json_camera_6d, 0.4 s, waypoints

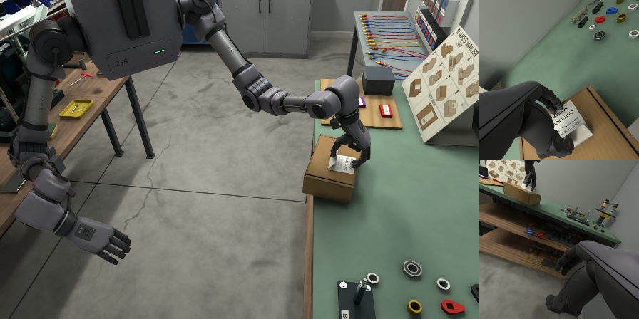R -339 232 945, 21 56 80, 94 12 -33, 46, tips 15 17 124, 23 77 126, 5 78 125, -14 78 121, -34 78 110. L 322 -3 1050, -24 65 72, -92 -39 5, 54, tips 15 -12 124, 23 -80 125, 5 -82 125, -11 -40 66, -27 -37 59. Base. Camera 1660, -5 -74 -67
{"right": {"position": [-0.339, 0.232, 0.945], "rotation": [0.284, -0.816, 0.503, 0.937, 0.123, -0.328], "gripper": 0.046, "thumb": [0.015, 0.017, 0.124], "index": [0.023, 0.077, 0.126], "middle": [0.005, 0.078, 0.125], "ring": [-0.014, 0.078, 0.121], "little": [-0.034, 0.078, 0.110]}, "left": {"position": [0.322, -0.003, 1.050], "rotation": [-0.315, 0.647, -0.694, -0.919, -0.391, 0.052], "gripper": 0.054, "thumb": [0.015, -0.012, 0.124], "index": [0.023, -0.080, 0.125], "middle": [0.005, -0.082, 0.125], "ring": [-0.011, -0.040, 0.066], "little": [-0.027, -0.037, 0.059]}, "base": [0.000, 0.000, 0.000]}

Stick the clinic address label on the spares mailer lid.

{"right": {"position": [-0.340, 0.232, 0.945], "rotation": [0.284, -0.817, 0.503, 0.937, 0.124, -0.328], "gripper": 0.046, "thumb": [0.015, 0.016, 0.124], "index": [0.024, 0.077, 0.126], "middle": [0.005, 0.077, 0.125], "ring": [-0.014, 0.078, 0.121], "little": [-0.034, 0.078, 0.110]}, "left": {"position": [0.322, -0.001, 1.053], "rotation": [-0.315, 0.649, -0.692, -0.902, -0.431, 0.007], "gripper": 0.060, "thumb": [0.015, -0.011, 0.125], "index": [0.024, -0.087, 0.126], "middle": [0.005, -0.085, 0.126], "ring": [-0.011, -0.040, 0.066], "little": [-0.027, -0.037, 0.060]}, "base": [0.000, 0.000, 0.000]}
